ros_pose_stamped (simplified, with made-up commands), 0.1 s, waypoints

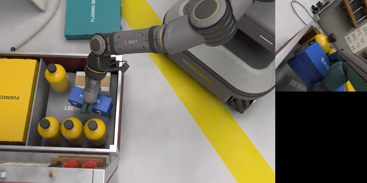R 579 -173 146, 17 -12 -98, 89 44 10, 45, tips 14 8 105, 17 67 105, 3 65 105. Camera 697 149 1047, -26 -25 -93, -69 73 0
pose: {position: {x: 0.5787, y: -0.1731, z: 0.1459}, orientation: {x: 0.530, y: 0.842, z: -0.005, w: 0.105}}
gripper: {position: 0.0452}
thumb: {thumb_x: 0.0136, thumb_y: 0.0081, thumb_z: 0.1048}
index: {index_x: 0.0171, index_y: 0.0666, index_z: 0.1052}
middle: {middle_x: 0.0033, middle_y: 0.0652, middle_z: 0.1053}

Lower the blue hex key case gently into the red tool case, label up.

pose: {position: {x: 0.5787, y: -0.1730, z: 0.1109}, orientation: {x: 0.529, y: 0.842, z: -0.009, w: 0.105}}
gripper: {position: 0.0309}
thumb: {thumb_x: 0.0138, thumb_y: 0.0325, thumb_z: 0.1006}
index: {index_x: 0.0176, index_y: 0.0570, index_z: 0.1045}
middle: {middle_x: 0.0036, middle_y: 0.0557, middle_z: 0.1032}
